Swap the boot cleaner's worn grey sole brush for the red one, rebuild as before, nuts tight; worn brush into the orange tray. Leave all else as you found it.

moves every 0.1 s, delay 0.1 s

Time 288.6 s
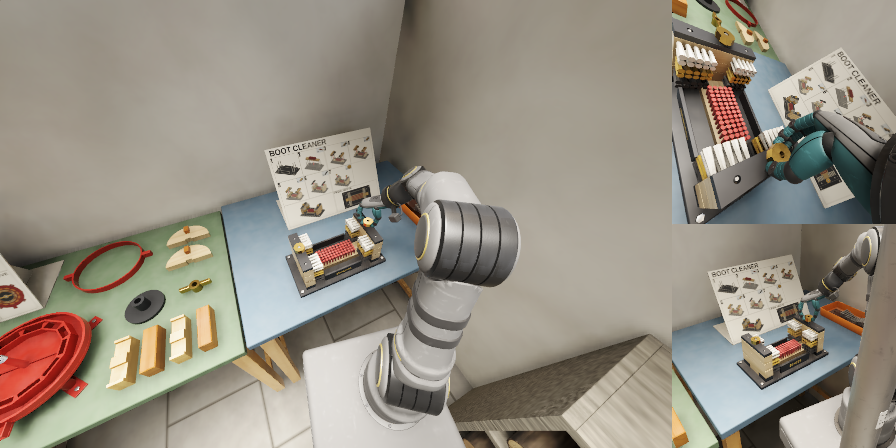C547 R525629371499600498418500558022t513521604i521554605m506558605e535549288

R505500501501555500500
R505500501501549500500t500517494
R505500501502545500500
R504500501502541500500
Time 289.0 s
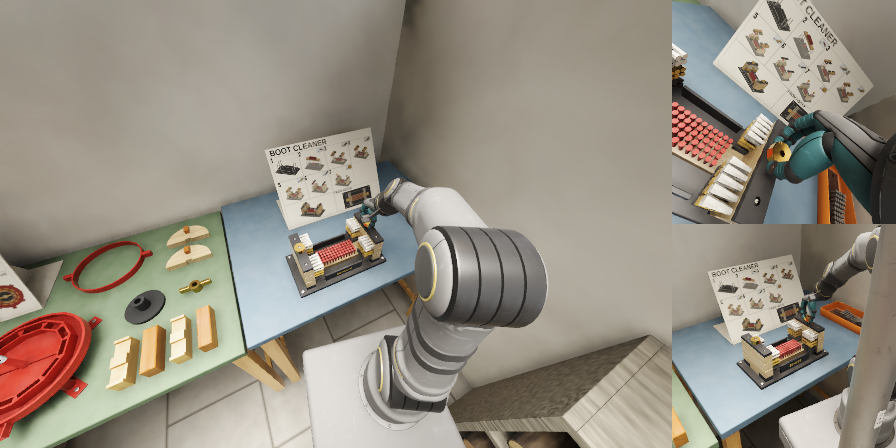C547 R526629371499600498477502597022t513523604i522556605m507559605e533547277

R504500500501541500500
R504500500501544500500
R504500499500549499500t498516496i497490498m498487496
R505500499501555499500
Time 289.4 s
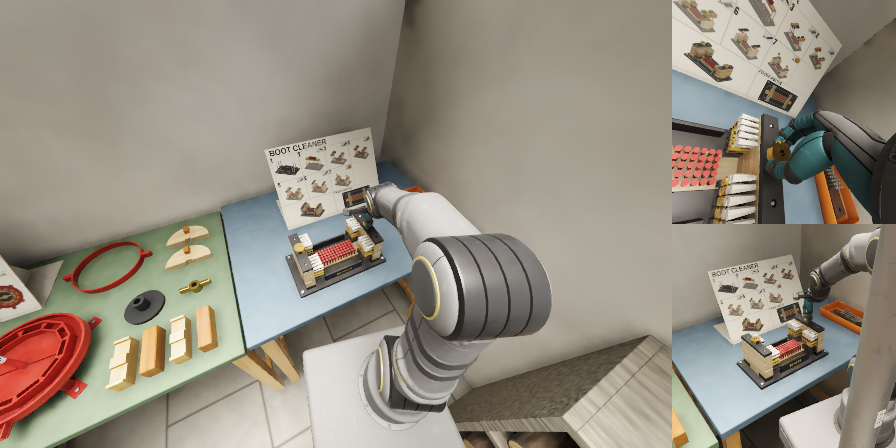C547 R525629371497600499520501598022t514523604i522556605m506559605e531547275

R505500499501563498500
R505501498501570498500
R504501498500574498500
R503501497500576498500
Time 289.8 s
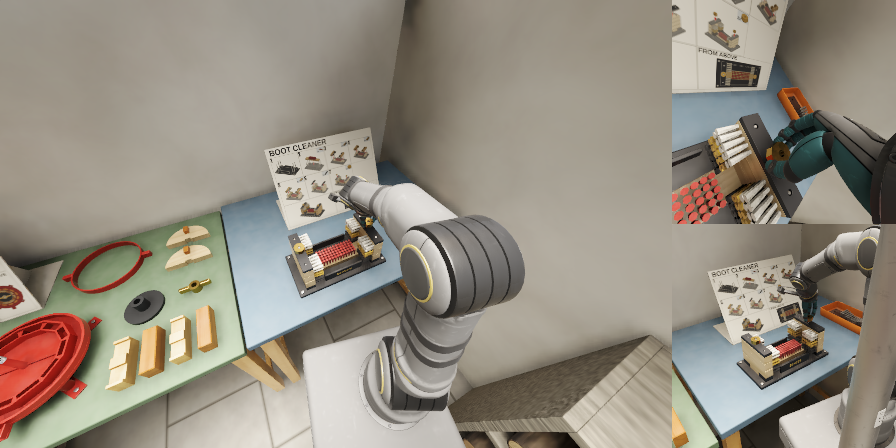C547 R525629371498600501573501569022t514522604i521556605m505558606e530548282

R502501497499576498500
R502501496499576498500
R501501496498576499500
R500500496498576499500
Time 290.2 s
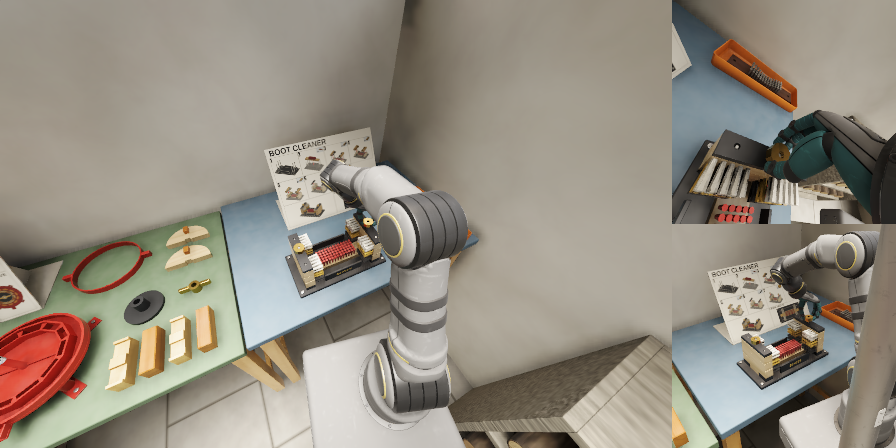C547 R526629371499600503600501496022t514521605i521554605m505557605e526555299

R499500497498576499500t498519494i498493498m500491497
R498501497498572499500t498512497i499496499m500495498
R498501498498562500500t500502500i500499500m500499500e499528528
R498500498498551500500t500499500i500501500m500501500e497521519
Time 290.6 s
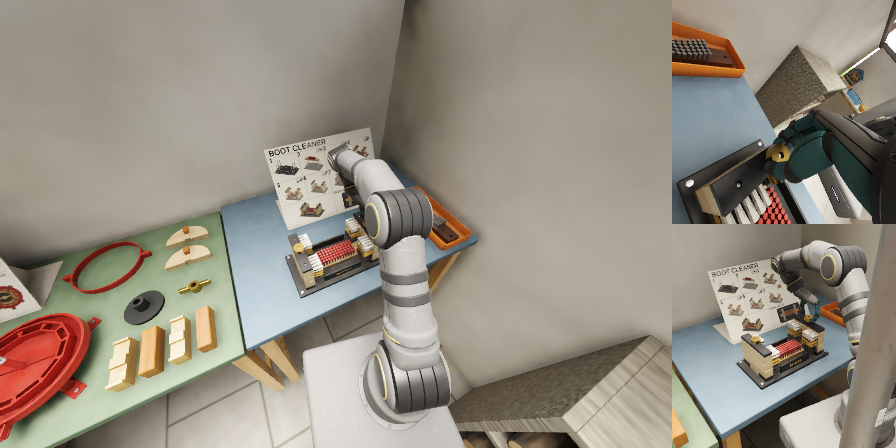C547 R526629371501600502574501432022t514521605i521554605m505556606e524565313

R498501499499544500500t500499500i500502500m500501500e488517513
R498500500499535500500t500499500i500502500m500502500e482514508
R499499501500523500500t500499500i500502500m500503500
Rt500495500i500508500m500507500
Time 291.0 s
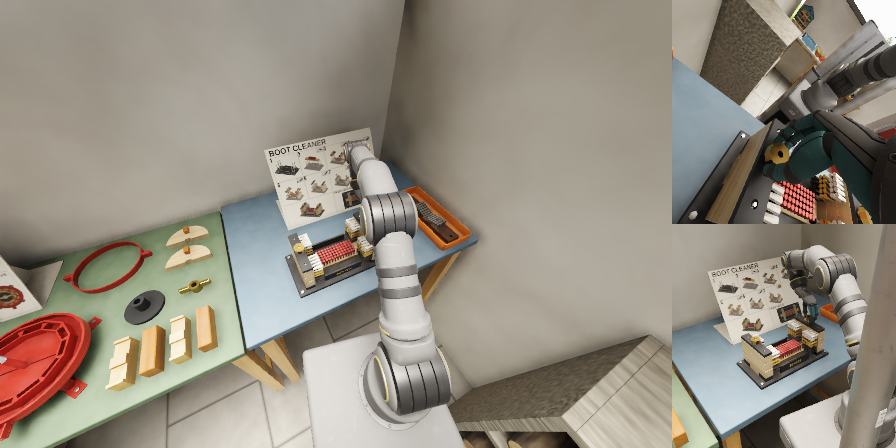C547 R526629370502600500521499402028t514517605i521557606m505558606e522571319

Rt500495499
Rt499497499i499505499
R501500500i499502500
hold
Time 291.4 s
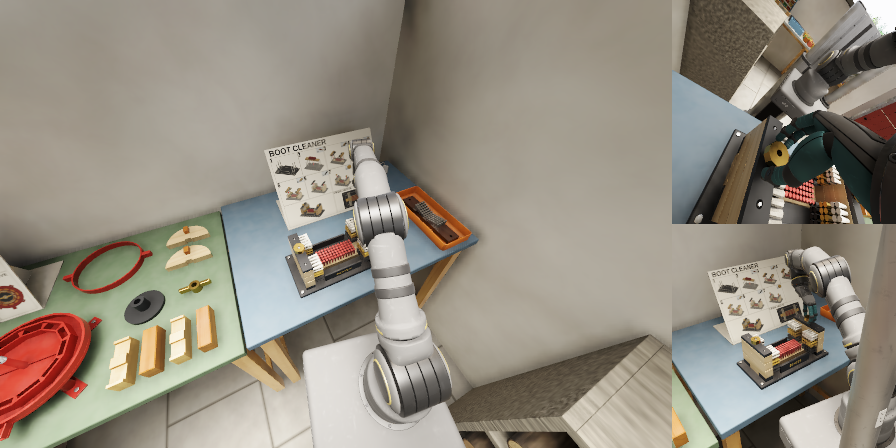C547 R525629371502600500512500401039t513513604i521564605m505565606e520572319

R501500500500490500500
R501500500500469500500
R500500500500448501500
R500499500500434501500
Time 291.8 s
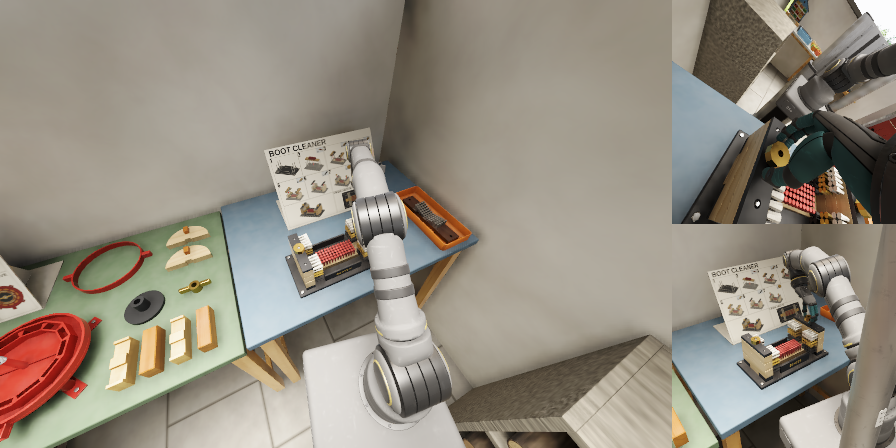C547 R526629371502600500520500402039t513513604i520565606m505565606e519572318

R500499500500428501500
R501499500500425501500
R501499500500424500500
R500499500500423500500
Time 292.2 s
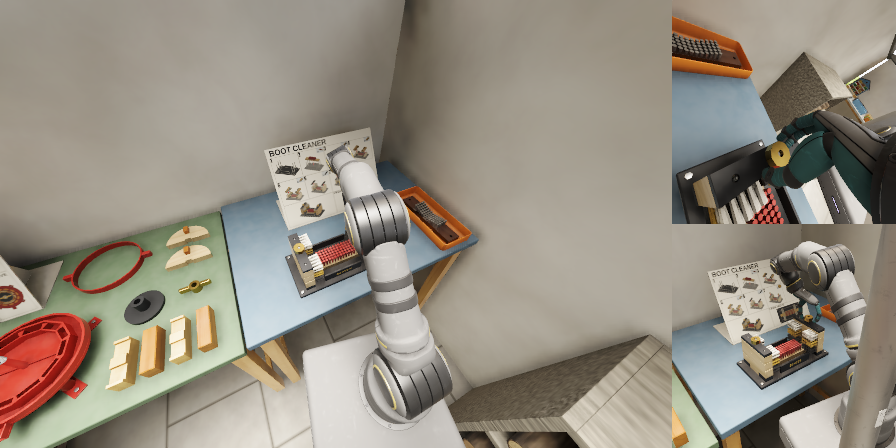C547 R526629371499600501585501447039t513513604i520565606m505565606e516563309

R500499500500423500500
R499499500500423500500
R499499499500424500500
R499500499501424500500
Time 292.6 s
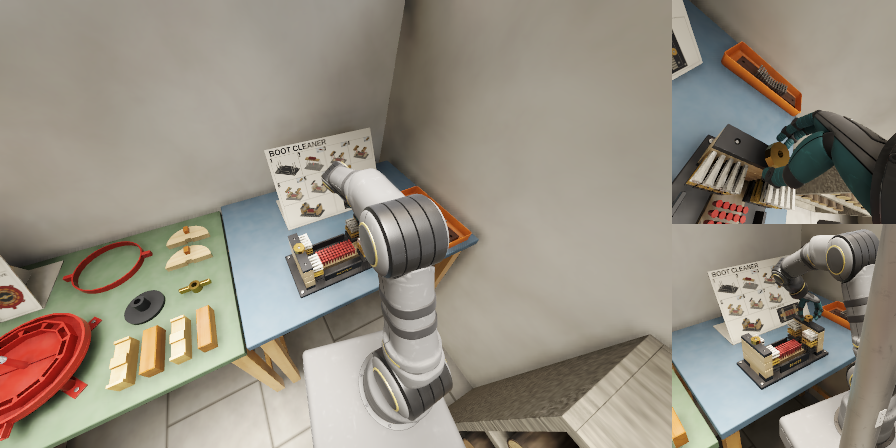C547 R526629371499600500597501525039t513513604i520565606m505565606e520553294

R500500499501426500500
R500500499501431500500
R500499500501437500500
R500498500502444500500
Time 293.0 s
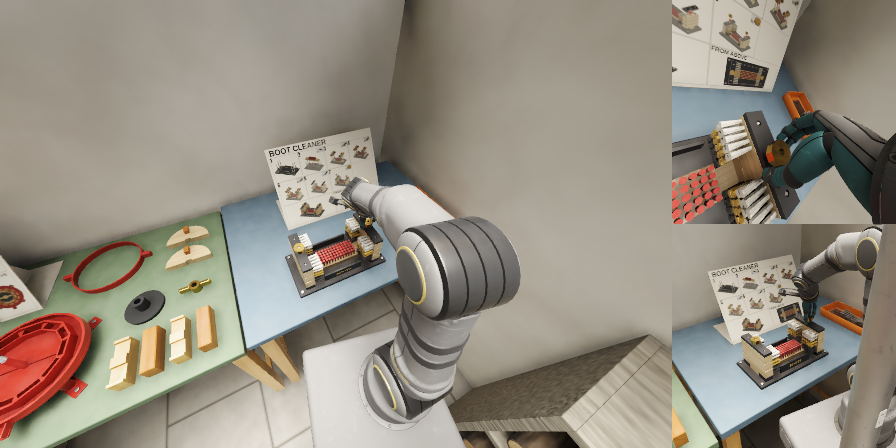C547 R525629371499600498551502586039t513513604i520565606m505565606e528548280

R501498501502451501500
R502498502502457501500
R503498503502460500500
R502498503502459500500
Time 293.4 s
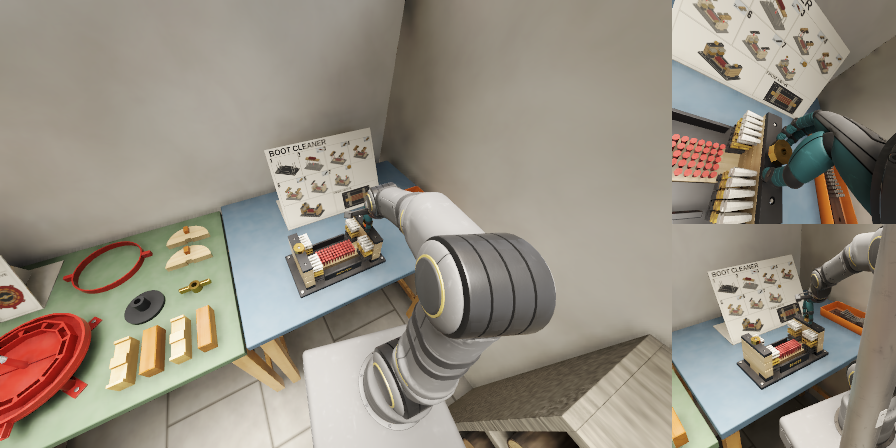C547 R525630370500600498506502600039t513513604i520565606m505565606e532547275

R502498503502456500500
R500498503502454501500
R500497504502447501500
R499498503502439501500
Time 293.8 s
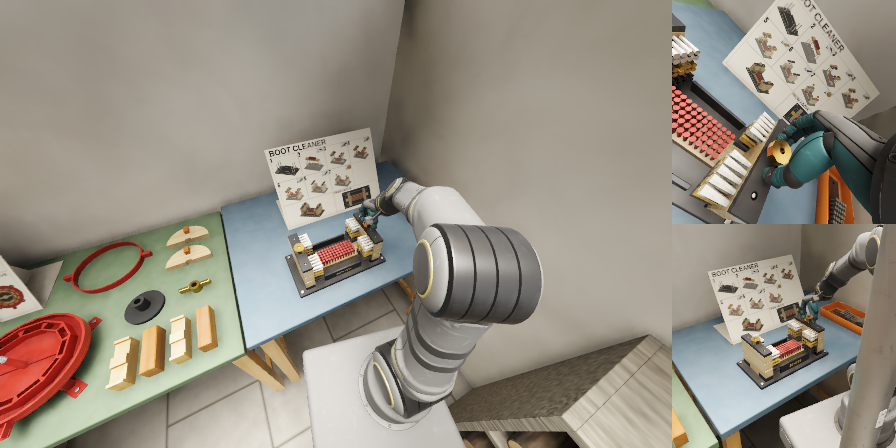C547 R526629370501600498457502590039t513513604i520565606m505565606e532547278

R499498503502431501500
R499499502501426501500
R500499501501424501500
R500500500500424501500
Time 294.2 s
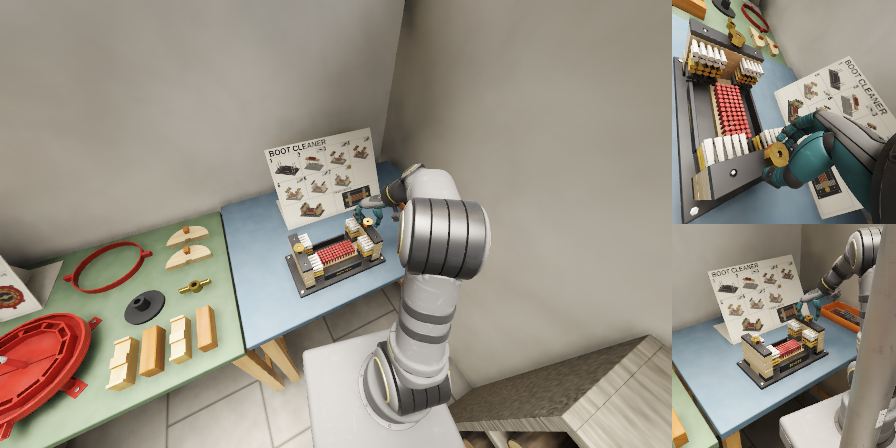C547 R525629371502600500409502541039t513513604i520565606m505565606e530551292

R501500500500424501500
R501501500499424501500t500501501i500498500m501498500
R501501500499424501500t500505501i500494500m501494500e495538544
R501501499499425500500t500505500
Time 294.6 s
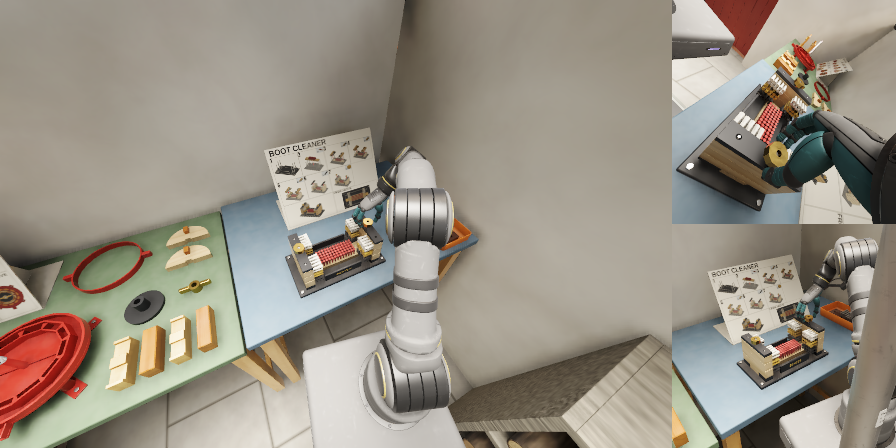C547 R525629371501600501404501471039t513513604i520565606m505565606e531560308

R500500499499425500500t500506500i500494500m500494500
R499500499499425500500t500506500i500494500m500494500e495523520
R500499500499441500500i500494500m500496500
R501499501499463500500t500505499i499497499m500497499
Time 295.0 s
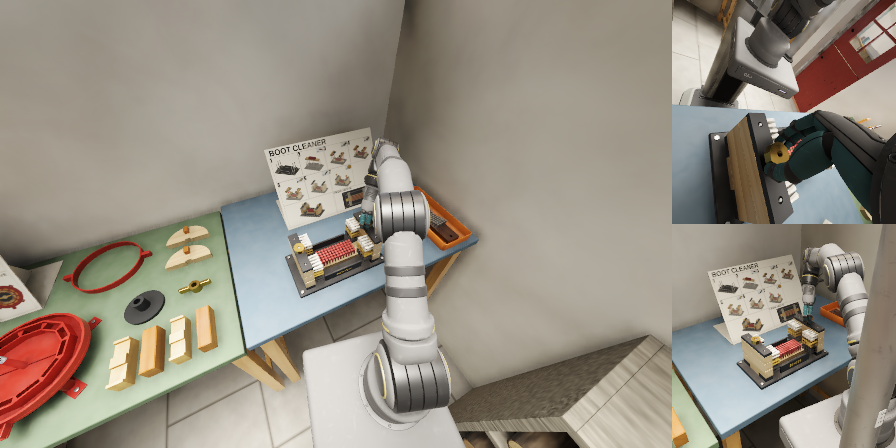C547 R525629371500600501454501411027t513519605i520558606m506558606e528570318

Rt500512496i499495498m499495497
Rt500517494i499492497m499492496
Rt499513496i499493498m500493497
R499499500501499500500t499512497
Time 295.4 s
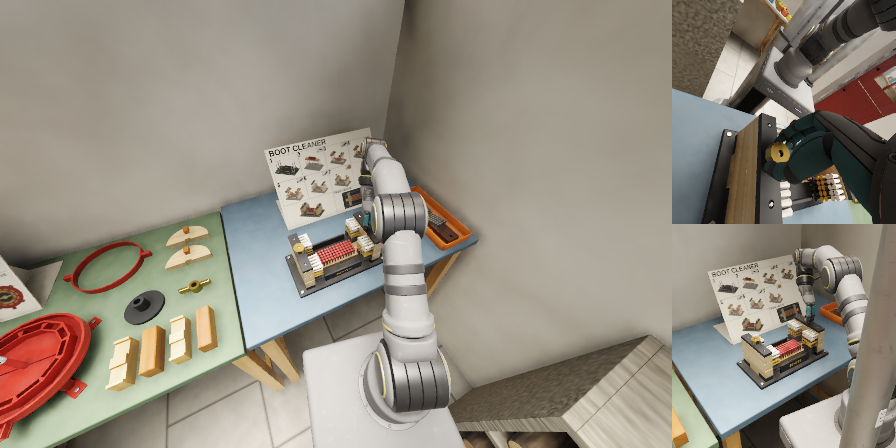C547 R526629371500600500485500401023t514521604i520557605m505557605e528572320

hold
hold
R500499500500500500500t499515496i499493498m500492497
R500499500500501500500t499517495i499491498m499491497
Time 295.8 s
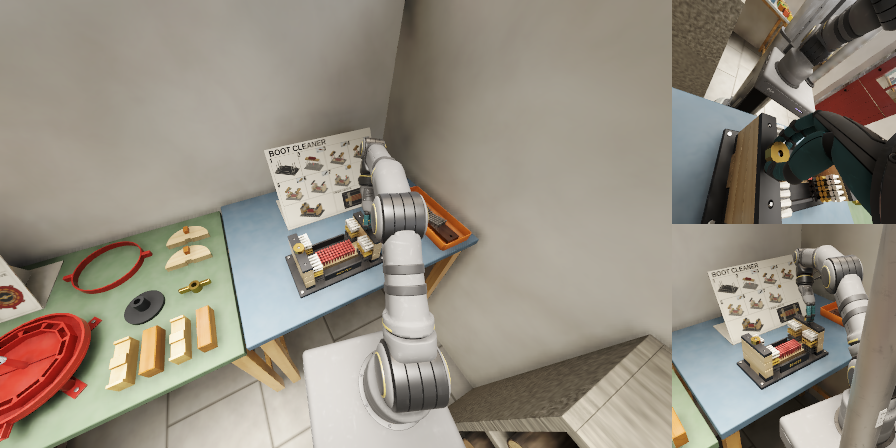C547 R526629371500600500485500401024t514520604i520557605m506557605e528572320

R500499500500516500500t499518495
R500499500500538500500
R500499500500557500500
R499499501500569500500t499514496i498494498m500492497
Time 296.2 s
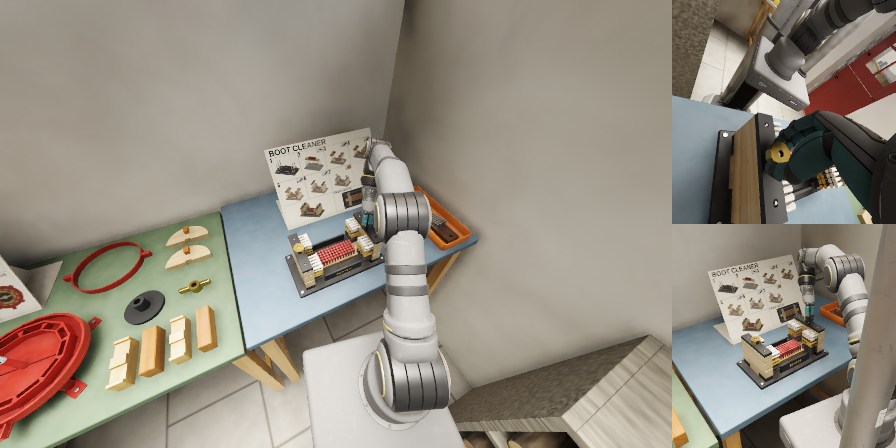C547 R526629371500600500466501406023t513521604i521556605m505557605e529571320

R499498501500574500500t499512497m500493498
R499498501500575501500
R500498501500576501500t500514496
R500498501500576501500t500516496i499493498m500492497
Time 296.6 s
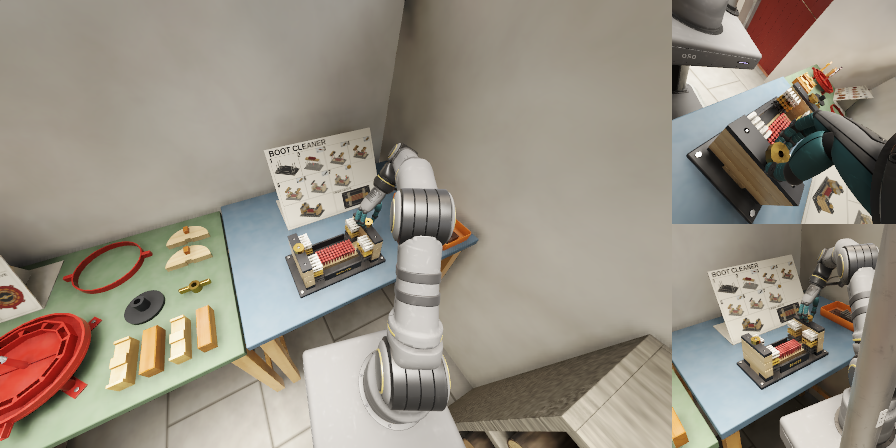C547 R525629371501600500410501456024t513520604i520556605m505557605e534564312

R501498501500576501500t500519495i499492498m500491497
R501499501500576501500
R501499501500576501500
R501499501499576501500
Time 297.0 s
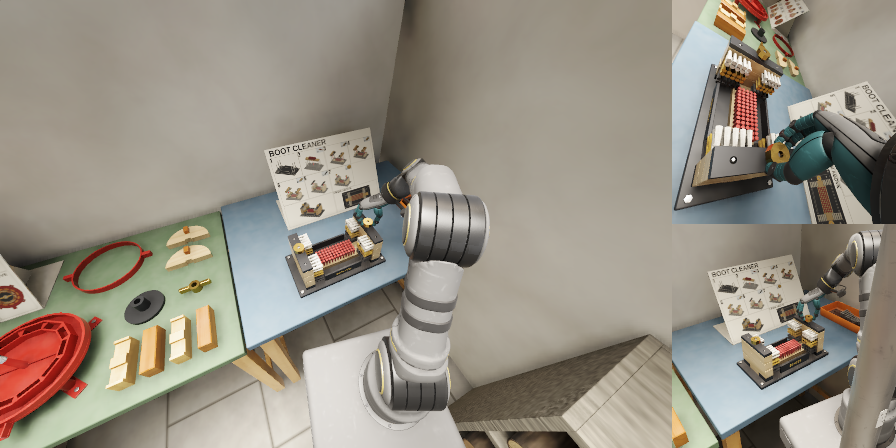C547 R525629371501600500403501525023t513520604i520556605m505557605e534553297

R501499501500570500500
R502499500500561500500
R502499500500554500500
R502500500501548500500
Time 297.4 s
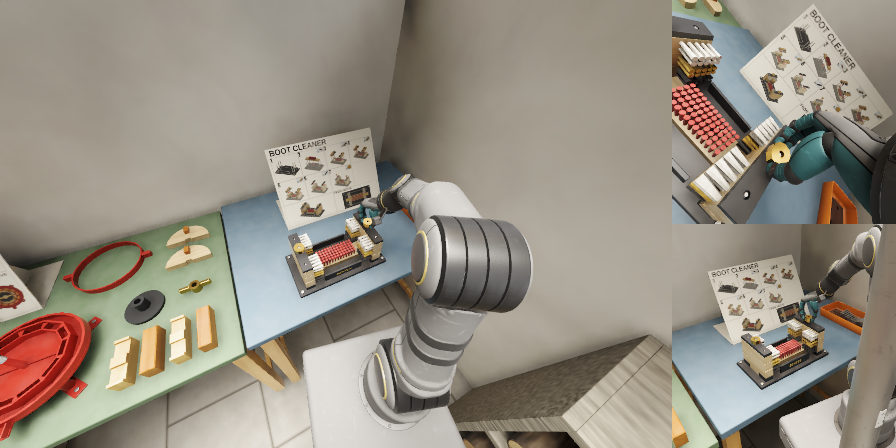C547 R525629371501600498453502588023t511521604i520556605m505558606e532548281

R501500500501545500500
R501500501501542500500t502516495i498490497m500489495
R501500501500540500500
R501500500500543500500
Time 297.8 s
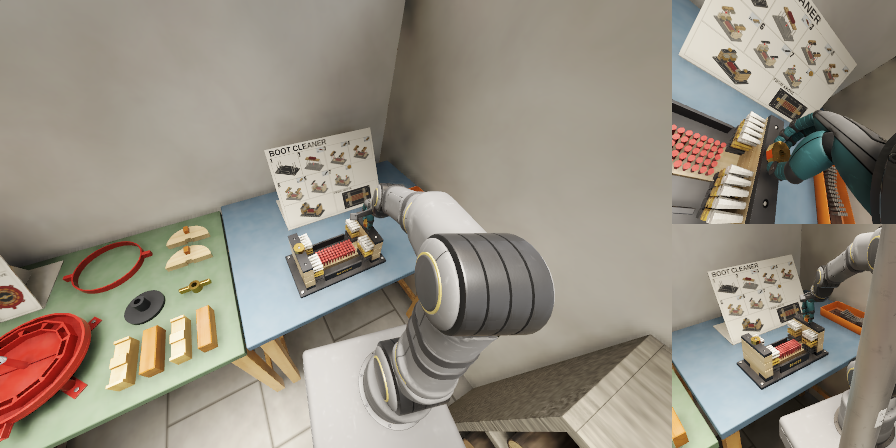C547 R525629371500600499499501600023t512522604i520557605m506558605e532547275

R501500500500549499500
R502499500500556498500
R502499501500563498500
R502499501500569498500
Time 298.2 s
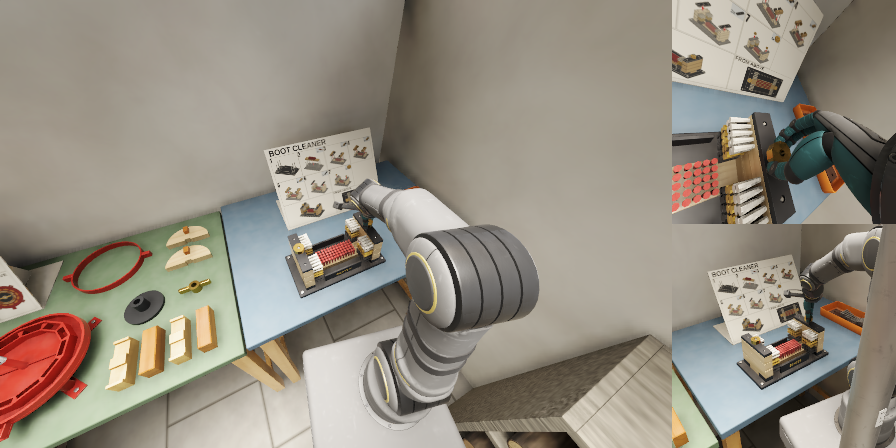C547 R525629371498600499548502588023t512522604i520557605m506559605e530547277

R502499500500574498500
R502499500500576498500
R501499499499576498500t503517495i498491498m499489497
R500499499499576498500
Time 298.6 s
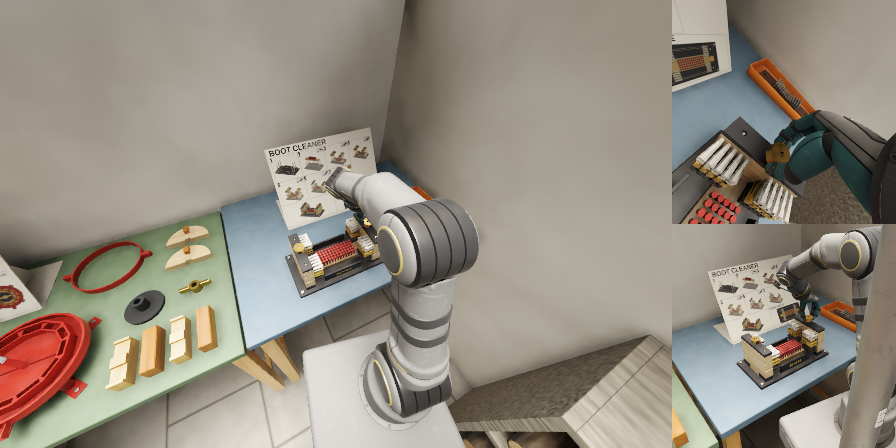C547 R526629371498600500596502530023t512521604i520556605m506557605e525551290

R500499499499575499500
R500499499499575499500
R500499499499575499500
R499499500499573500500t501513497i499494499m499493498
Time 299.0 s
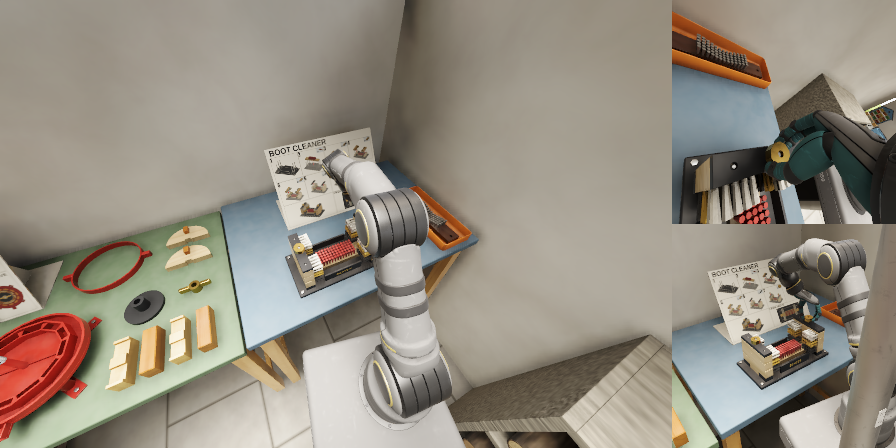C547 R526629371499600501587501451023t514521604i520556605m506557605e520560306

R499499500499563500500t500504499i500498499m500498499
R499499500499552500500t500499500i500501500m500501500
R500500500499544500500t500499500i500501500m500501500
R500500500499537500500t500498500i499502500m500501500e501513511
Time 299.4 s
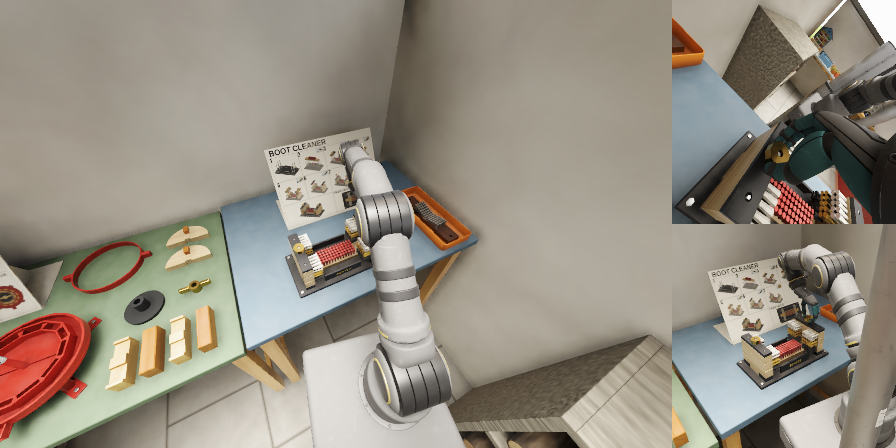C547 R525629371500600501544501410026t514520604i520558605m506558606e520569316

R500500500500525500500t500498500i499502500m500502500
R500499500500514500500t500494500i500506500m500506500
hold
Rt499497500
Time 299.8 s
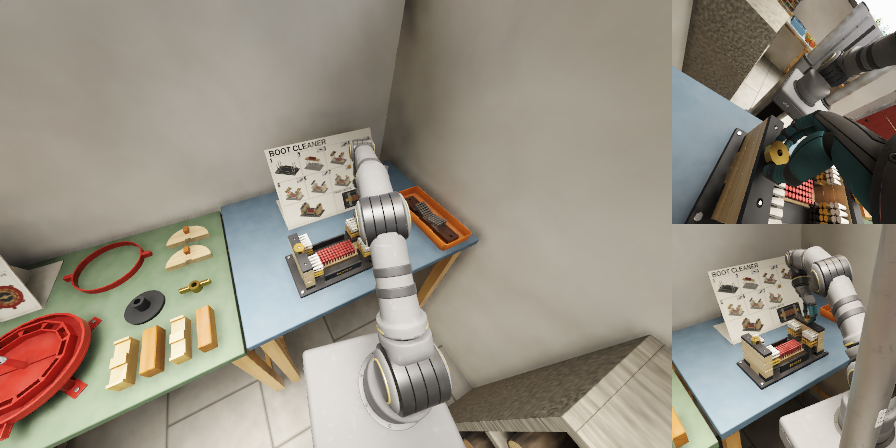C547 R525629371500600500512500401035t513515604i520563606m505563606e521572319

hold
hold
R501500500500478500500
R501500500500455500500
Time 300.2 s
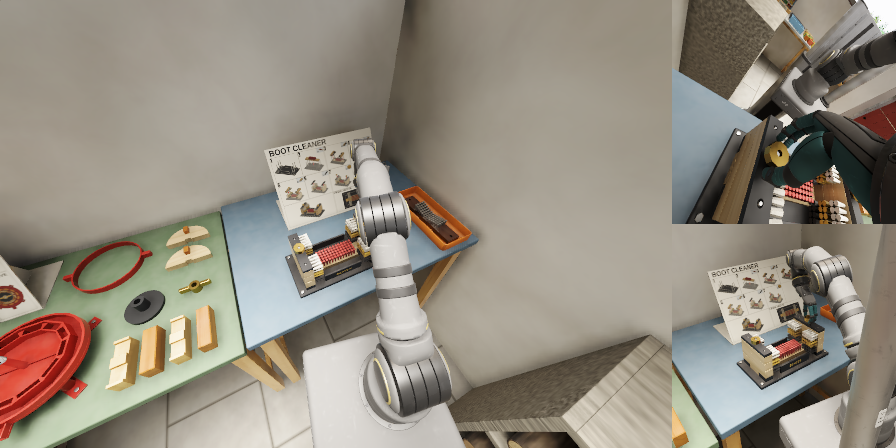C547 R525629371500600500511500401039t513514604i520565606m505565606e521572319

R500500500500436500500
R500500500500428500500
R500499500500425500500
R500499500500424500500
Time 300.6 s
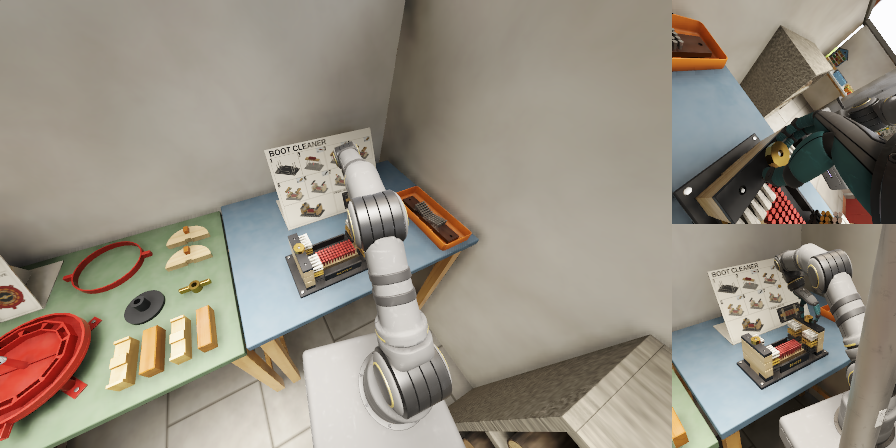C547 R526629371499600501567501426039t513514604i520565606m505565606e517567314

R500499500500424499500
R500499500500423499500
R500499500501423499500
R500499499501423500500
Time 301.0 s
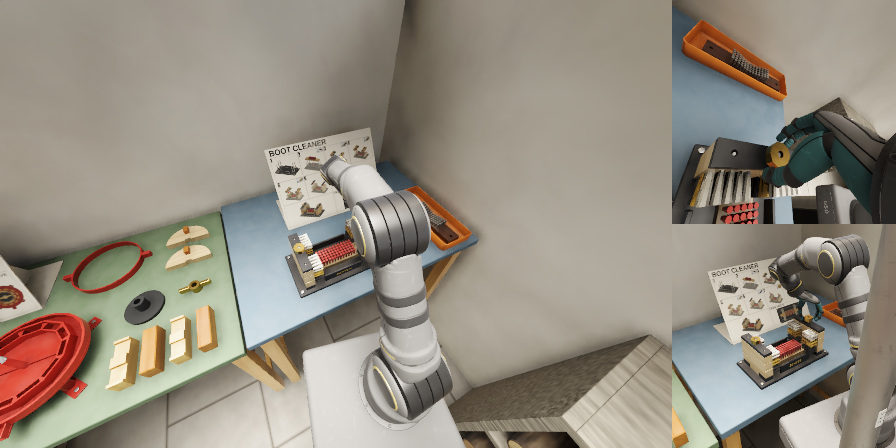C547 R526629371499600500599501487039t513514604i520565606m505565606e518556300

R500500499501424500500
R500500499500425500500
R499500499501429500500
R499500499501434500500
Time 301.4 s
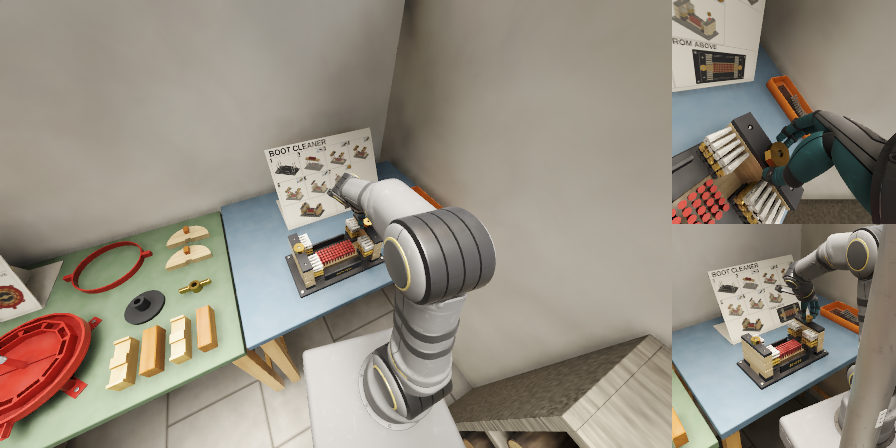C547 R526629371499600499578501563039t513514604i520565606m505565606e526549284

R500499500501441500500
R501498501501449500500
R502498502502455501500
R502498502502459501500
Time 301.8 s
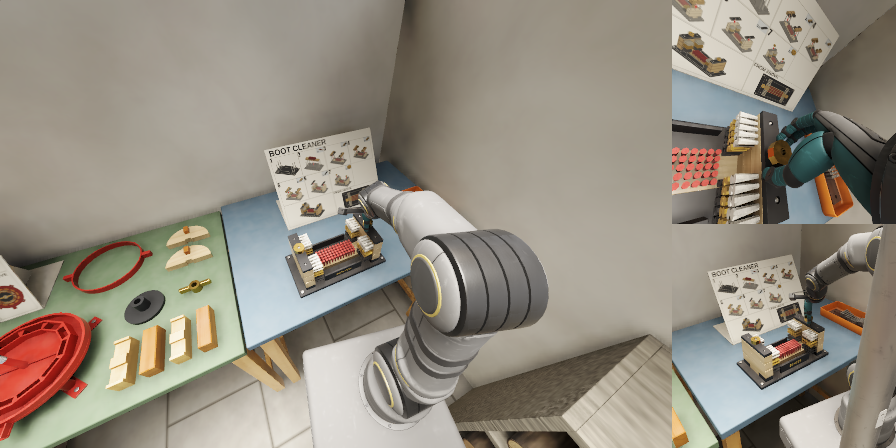C547 R525630370500600498523502597039t513514604i520565606m505565606e531547276

R503498502502458500500
R502498503502456500500
R501498503502454500500
R499498503502449501500
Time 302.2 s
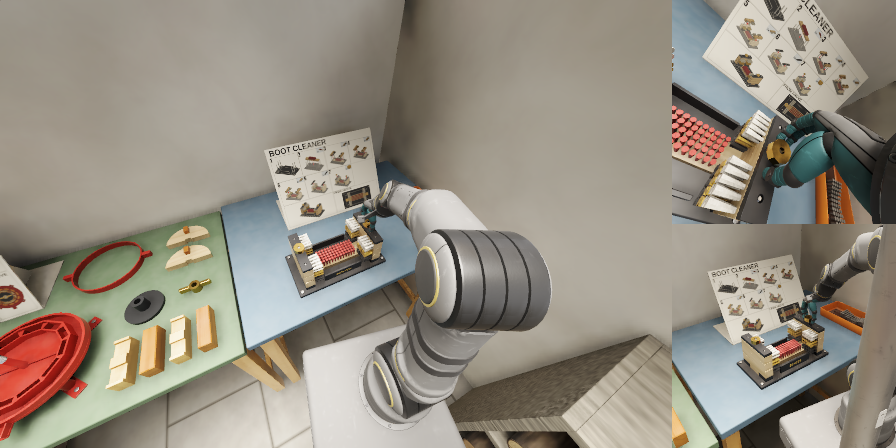C547 R526630370501600498479502598039t513514604i520565606m505565606e532547276

R499498503502441501500
R499498503502433501500
R499498503502427501500
R499499502501424502500
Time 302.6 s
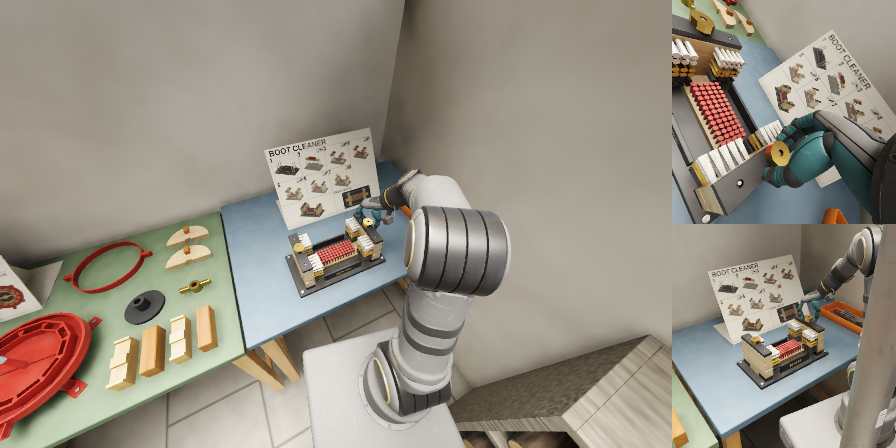C547 R526629371502600499422502563039t513514604i520565606m505565606e531549286

R500500500500423501500
R500501499499424501500
R501501499499424501500
R501501499499424501500t500506500i500494500m500494500
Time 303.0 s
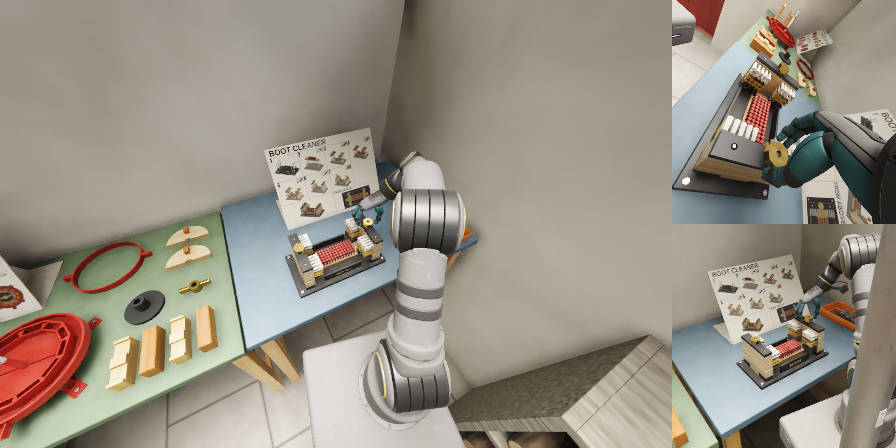C547 R525629371501600501401501487039t513514604i520565606m505565606e531557303

R501500500499425500500
R501500500499425500500t500505500i500494499m500494499
R500500500499425500500t500504500i500493500m500494500e492527523
R500500500499435500500t500504500m500494500e495518515
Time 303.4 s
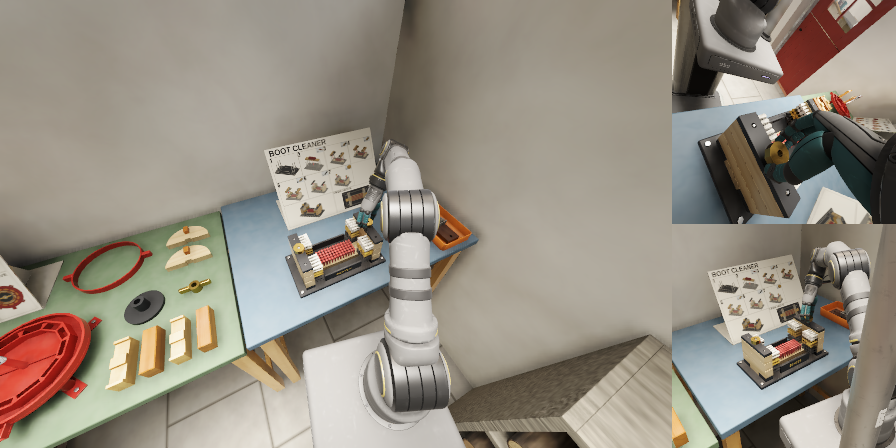C547 R526629371501600501433501426028t513519604i520559605m505560606e530567316

R500499500500456500500t500502499i499499499m500499499
R500499501500477500500t500510498i499497499m500497498
Rt500517496i499494498m500494497
Rt500514497m500494498
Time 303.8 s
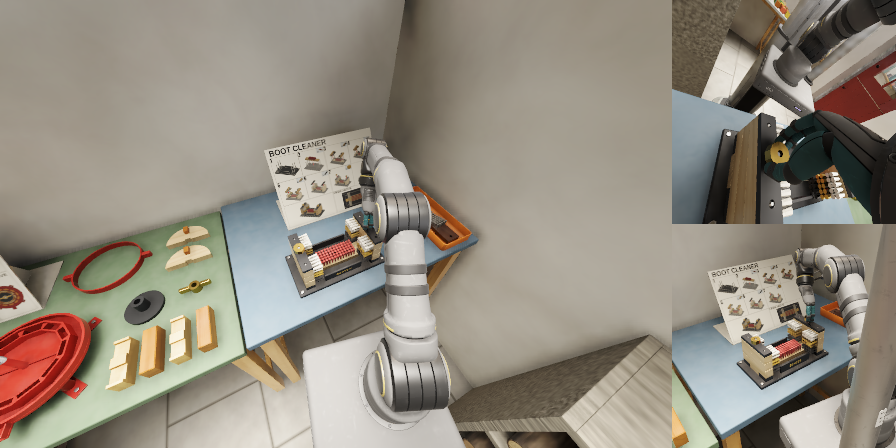C547 R526629371500600500484500401025t514520604i520558605m505558605e529572320

Rt499513497i499493499m500493498
hold
R500499500500510500500
R500500500500531500500i499493498
R500500500500552500500t499515496i499492498m499492498
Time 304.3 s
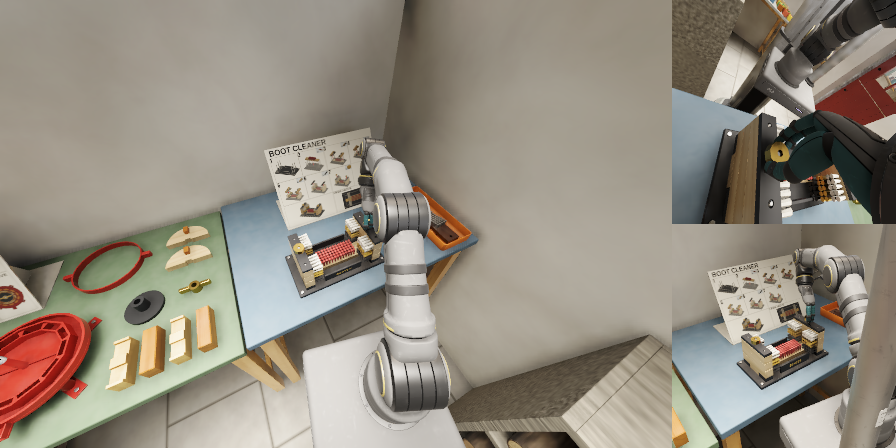C547 R526629371500600500484500401024t514521605i520557606m506557605e529572320

R500500500500566500500t499513497i499493498m499493498
R500499500500573500500i499494498
R500499501500575501500t500513496
R500499501500576501500
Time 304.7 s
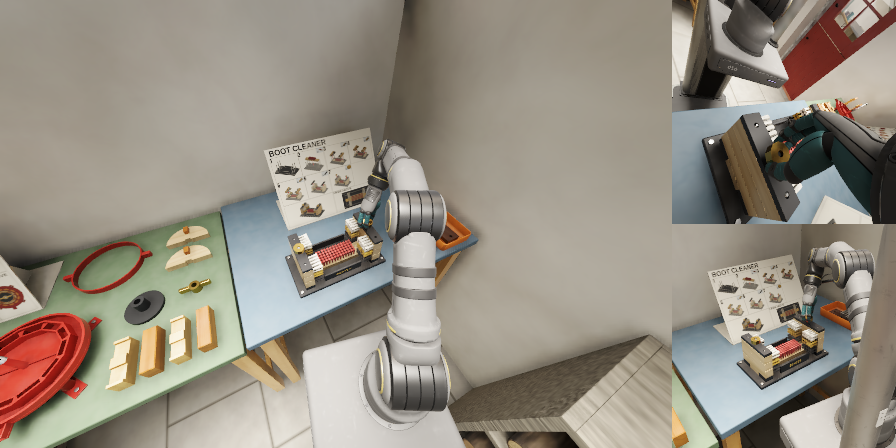C547 R525629371501600501431501427024t512520605i521556605m505557606e534567316

R500499501500576501500t501516496i499494498m500492497
R500499501499576501500t501518495i498493498m500491497
R500499501500576501500t502520494i498492498m500491496
R501499501500576501500
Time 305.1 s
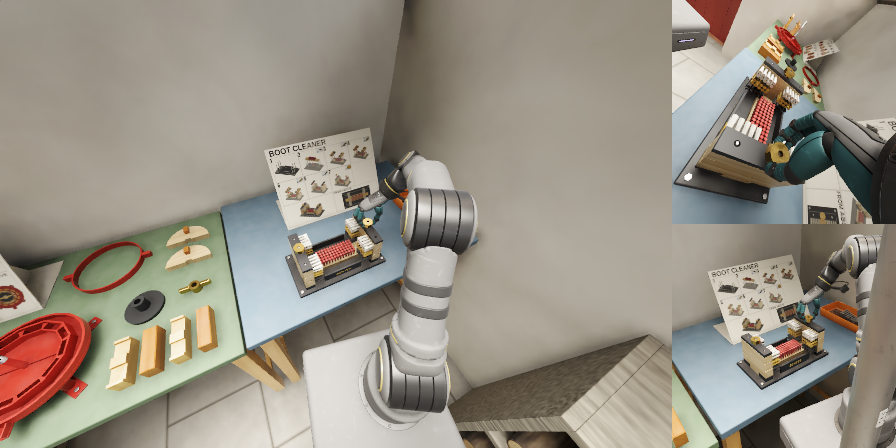C547 R525630371501600500400501499024t512520604i521556605m505557605e535556303

R501499501500576500500
R501499501500572500500
R501499500500564500500
R501500500500556500500
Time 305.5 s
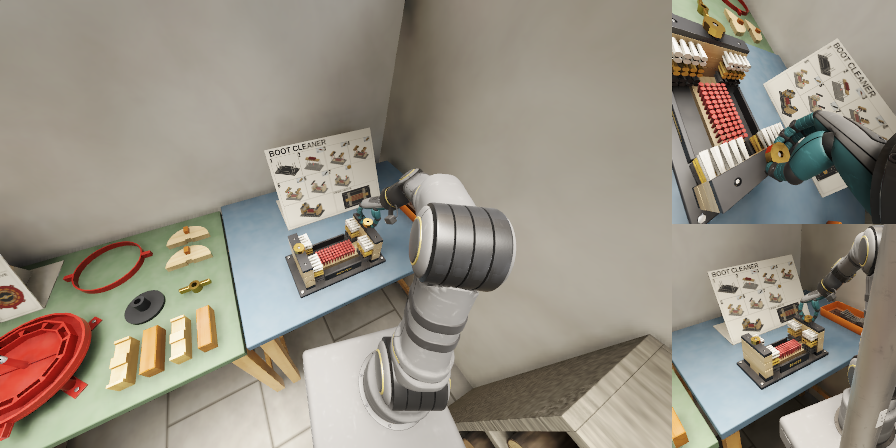C547 R525630371501600499423501564023t512521604i520556605m506557605e533549286

R501500500501550500500
R501500500501545500500
R501500501501542500500t502517495i498490497m499489496
R500500501501540500500
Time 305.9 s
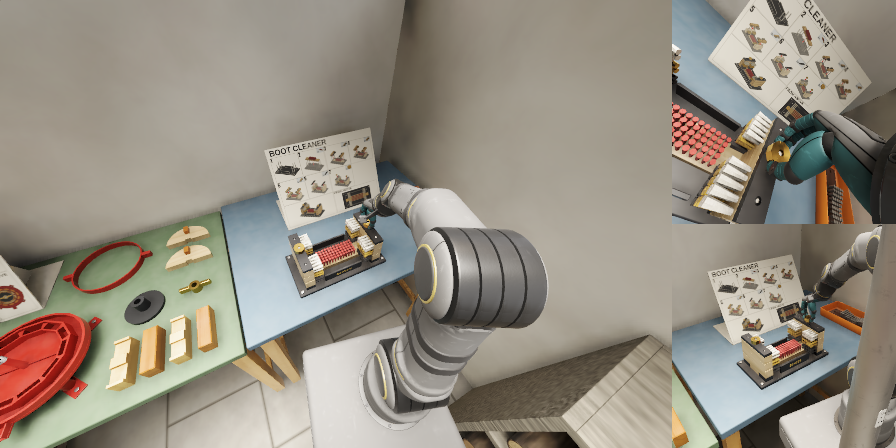C547 R526630371500600498480502598023t512522604i520557605m506558605e532547276

R500500501500542500500
R501500501500547499500
R502500501500553499500
R502500501500561498500
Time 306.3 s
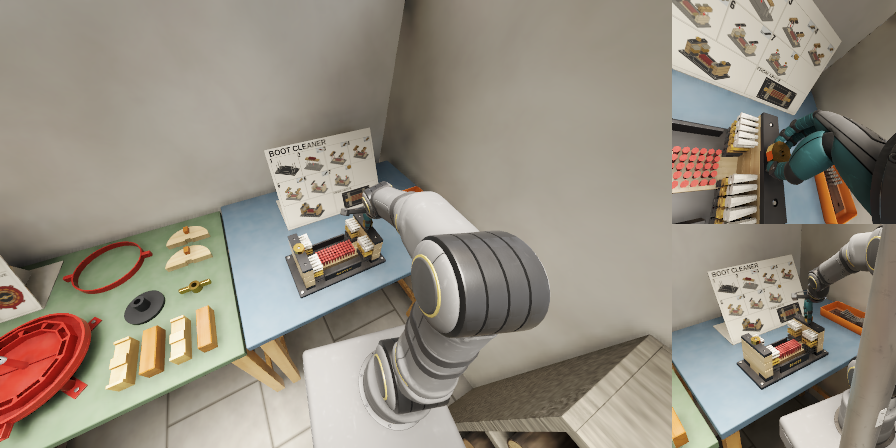C547 R525630371498600498524502597023t512522604i520557605m505558605e531547276

R502500501500568498500
R502500500500573497500
R502499500500575497500
R501500500499576497500
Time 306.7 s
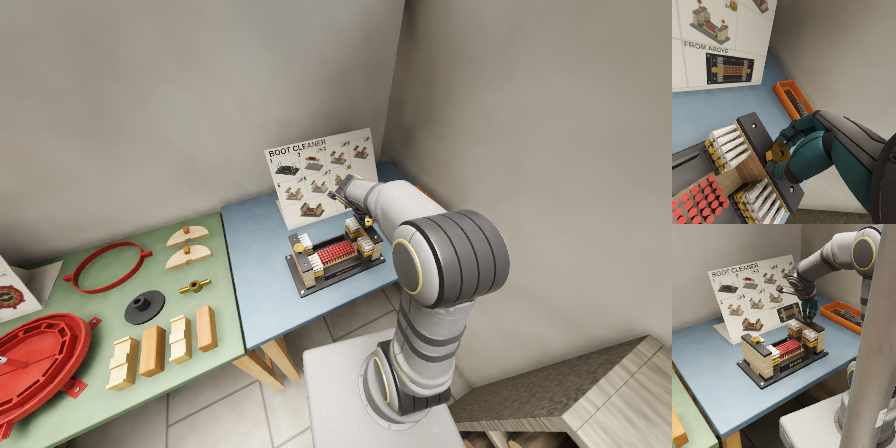C547 R525629371497600499572502569023t513522604i520557605m505558605e527549285

R501500500499576498500
R500500499499575499500
R500499499499575499500
R500499499499575499500
